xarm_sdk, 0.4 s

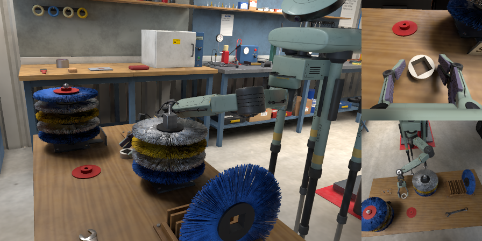R 896 -57 29, 79 14 -60, 18 -98 0, 76. Base. Camera 1053 1009 502, -32 -90 -31, -95 32 4
arm.set_servo_cartesian([896.5, -57.0, 29.4, -180.0, -53.1, 10.3])
arm.set_gripper_position(541)
base.move(0.0, 0.0, 0.0)

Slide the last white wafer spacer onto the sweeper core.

arm.set_servo_cartesian([896.5, -56.8, 29.8, -180.0, -53.1, 10.1])
arm.set_gripper_position(257)
